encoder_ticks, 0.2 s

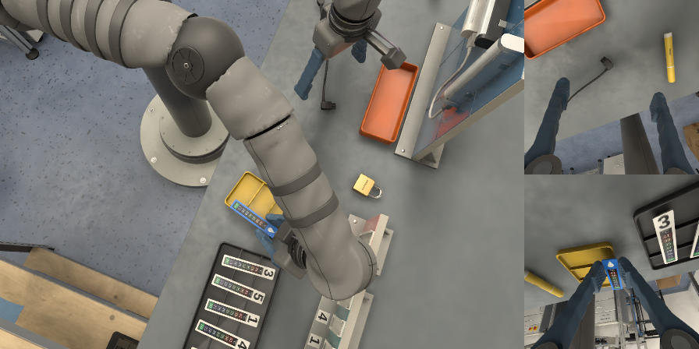R joints 97 -17 134 49 7 112 -57, 568 -247 40, -50 0 -87, 1 -100 -1, 21. L joints 91 26 -86 102 130 -115 96, 490 57 149, 0 0 -100, -32 -95 0, 124. Camera 602 -312 792, -14 19 -97, 80 60 0
3147,1857,3576,2610,2131,3328,1399,21,3085,2341,1065,3213,3527,740,3141,124

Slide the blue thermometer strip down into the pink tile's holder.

3159,1890,3572,2595,2138,3393,1310,0,3085,2341,1065,3213,3527,740,3140,124
